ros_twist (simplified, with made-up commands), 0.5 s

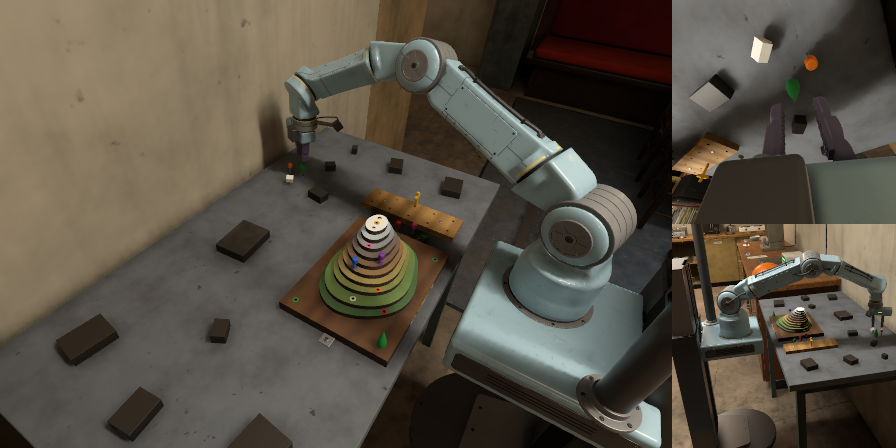R 726 -127 871, 1 -1 -100, 87 -50 1, 30. Base. Camera 164 674 1445, 37 -67 -64, -85 -52 5

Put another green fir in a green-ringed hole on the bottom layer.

twist: {linear: {x: -0.001, y: -0.001, z: -0.050}, angular: {x: 0.01, y: 0.01, z: -0.01}}
gripper: {position: 0.030}
cmd_vel: {linear: {x: 0.000, y: 0.000}, angular: {z: 0.000}}
